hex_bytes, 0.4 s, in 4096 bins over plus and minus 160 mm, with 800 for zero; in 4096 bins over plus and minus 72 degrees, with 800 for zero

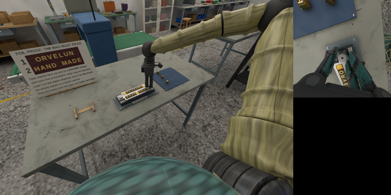R 16 476 604, 0 100 0, -3 0 -100, 32. Base. Camera 542, 0 72 70, 100 0 0

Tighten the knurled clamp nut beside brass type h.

7FA8117F07FF7FF517B62800800800
